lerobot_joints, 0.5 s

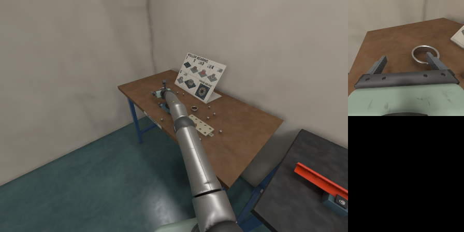R joints -3 77 -1 27 -111 -14 -72, 980 88 52, 91 26 -32, 28 -96 1, 110. Torso joints 429. Base. Head -10 40. Camera 16 135 591, 75 -13 -64, -18 -98 0
{"j1.pos": -2.6, "j2.pos": 76.7, "j3.pos": -1.3, "j4.pos": 26.9, "j5.pos": -110.8, "j6.pos": -14.4, "j7.pos": -72.3, "grip.pos": 100, "t1.pos": 429.5, "forward.pos": 0.0, "left.pos": 0.0, "turn_left.pos": 0.0, "pan.pos": -10.1, "tilt.pos": 40.1}

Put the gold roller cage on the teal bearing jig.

{"j1.pos": -3.2, "j2.pos": 80.2, "j3.pos": -4.4, "j4.pos": 21.6, "j5.pos": -112.1, "j6.pos": -15.6, "j7.pos": -67.2, "grip.pos": 100, "t1.pos": 429.5, "forward.pos": 0.0, "left.pos": 0.0, "turn_left.pos": 0.0, "pan.pos": -10.1, "tilt.pos": 40.1}
